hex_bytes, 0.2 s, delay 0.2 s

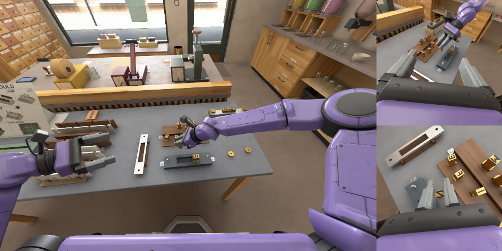R -47 519 349, -63 74 22, 32 -1 95, 21. L -272 370 225, 81 30 51, 53 3 -85, 94. Base. Camera 1457, 0 75 66, 100 0 0

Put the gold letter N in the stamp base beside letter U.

6F57197D293880D6A5FFF800800800800800800000800800800
